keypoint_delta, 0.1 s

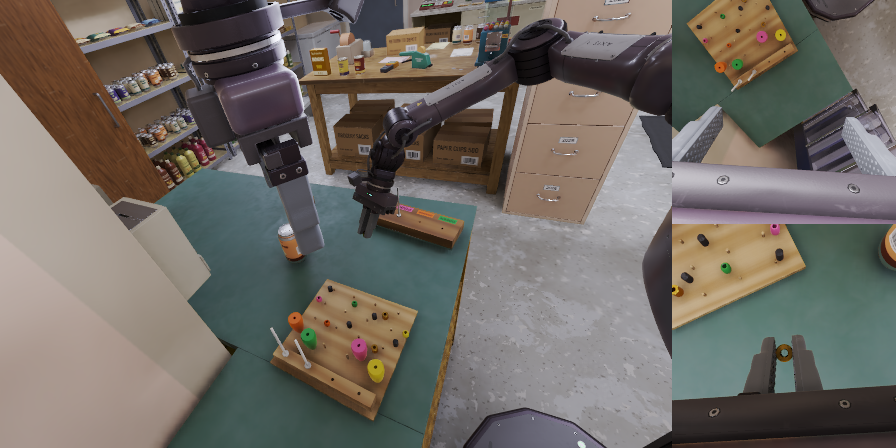R -14 554 608, -38 87 -32, -64 0 77, 14. L -73 164 235, 0 100 0, 39 0 -92, 110. Base. Camera 677, -11 64 76, 99 17 0

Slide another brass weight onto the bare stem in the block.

R531485536491500511509500490 L500500500500500500500500500 B500500500
